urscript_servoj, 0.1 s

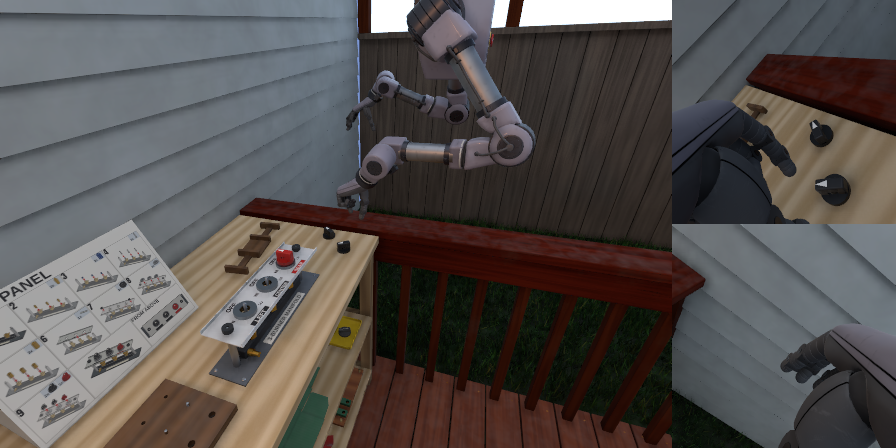R joints -13 21 129 14 -78 13, 399 -330 285, 0 0 -100, 100 0 0, 96, tips 15 -12 123, 26 105 124, 5 106 125, -16 106 122, -40 102 103. L joints -44 12 131 21 -51 -21, 230 261 174, 0 0 -100, -92 40 0, 22, tips 15 -20 125, 23 -72 126, 5 -43 74, -11 -40 66, -27 -37 59. Torso joints 692. Base. Camera -91 1184 686, 34 -80 -49, -93 -36 -4
servoj([-0.2306, 0.3657, 2.2564, 0.2397, -1.3567, 0.2314]) # right
rq_move(0) # right
set_thumb([0.015, -0.012, 0.123]) # right
set_index([0.026, 0.105, 0.124]) # right
set_middle([0.005, 0.106, 0.125]) # right
set_ring([-0.016, 0.106, 0.122]) # right
set_little([-0.040, 0.102, 0.103]) # right
servoj([-0.7659, 0.2026, 2.2878, 0.3614, -0.8937, -0.3644]) # left
rq_move(196) # left
set_thumb([0.015, -0.020, 0.125]) # left
set_index([0.023, -0.072, 0.126]) # left
set_middle([0.005, -0.043, 0.074]) # left
set_ring([-0.011, -0.040, 0.066]) # left
set_little([-0.027, -0.037, 0.059]) # left
set_torso([0.692])
set_base([0.000, 0.000, 0.0000])

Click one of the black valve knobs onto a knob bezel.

servoj([-0.2298, 0.3624, 2.2562, 0.2383, -1.3576, 0.2296]) # right
servoj([-0.7662, 0.2060, 2.2877, 0.3615, -0.8928, -0.3615]) # left
rq_move(195) # left
set_middle([0.005, -0.044, 0.074]) # left
set_ring([-0.012, -0.041, 0.066]) # left
set_base([-0.001, 0.007, -0.0447])
